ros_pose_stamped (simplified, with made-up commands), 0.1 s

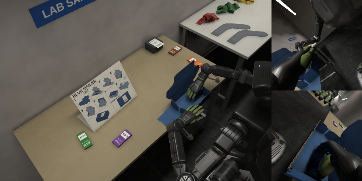R 428 -52 867, 1 0 -100, -1 100 0, 58, tips 15 10 124, 22 83 125, 4 83 125, -13 86 122, -28 88 109. L 292 170 935, 8 -44 -89, 3 90 -44, 30, tips 55 -104 74, 26 -144 96, 4 -154 102, -18 -145 97, -40 -123 85. Base. Camera -117 914 2186, 51 -40 -76, -68 -73 -7
right_pose: {position: {x: 0.4285, y: -0.0521, z: 0.8667}, orientation: {x: -0.005, y: 1.000, z: 0.002, w: 0.006}}
right_gripper: {position: 0.0583}
right_thumb: {thumb_x: 0.0146, thumb_y: 0.0097, thumb_z: 0.1237}
right_index: {index_x: 0.0216, index_y: 0.0830, index_z: 0.1248}
right_middle: {middle_x: 0.0041, middle_y: 0.0830, middle_z: 0.1247}
right_ring: {ring_x: -0.0127, ring_y: 0.0857, ring_z: 0.1220}
right_little: {little_x: -0.0279, little_y: 0.0882, little_z: 0.1092}
left_pose: {position: {x: 0.2924, y: 0.1699, z: 0.9351}, orientation: {x: 0.008, y: 0.973, z: -0.227, w: 0.042}}
left_gripper: {position: 0.0299}
left_thumb: {thumb_x: 0.0553, thumb_y: -0.1039, thumb_z: 0.0740}
left_index: {index_x: 0.0265, index_y: -0.1439, index_z: 0.0963}
left_middle: {middle_x: 0.0040, middle_y: -0.1538, middle_z: 0.1017}
left_ring: {ring_x: -0.0178, ring_y: -0.1452, ring_z: 0.0970}
left_little: {little_x: -0.0398, little_y: -0.1230, little_z: 0.0848}
base: {forward: 0.0000, left: 0.0000, turn_left: 0.000}

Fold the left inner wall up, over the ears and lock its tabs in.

right_pose: {position: {x: 0.4271, y: -0.0542, z: 0.8525}, orientation: {x: -0.004, y: 1.000, z: -0.007, w: 0.001}}
right_gripper: {position: 0.0611}
right_thumb: {thumb_x: 0.0153, thumb_y: 0.0089, thumb_z: 0.1240}
right_index: {index_x: 0.0214, index_y: 0.0847, index_z: 0.1253}
right_middle: {middle_x: 0.0040, middle_y: 0.0855, middle_z: 0.1256}
right_ring: {ring_x: -0.0127, ring_y: 0.0859, ring_z: 0.1220}
right_little: {little_x: -0.0278, little_y: 0.0873, little_z: 0.1089}
left_pose: {position: {x: 0.2934, y: 0.1775, z: 0.9389}, orientation: {x: -0.015, y: 0.968, z: -0.244, w: 0.054}}
left_gripper: {position: 0.0303}
left_thumb: {thumb_x: 0.0551, thumb_y: -0.1038, thumb_z: 0.0740}
left_index: {index_x: 0.0268, index_y: -0.1442, index_z: 0.0961}
left_middle: {middle_x: 0.0038, middle_y: -0.1539, middle_z: 0.1014}
left_ring: {ring_x: -0.0177, ring_y: -0.1452, ring_z: 0.0970}
left_little: {little_x: -0.0399, little_y: -0.1228, little_z: 0.0847}
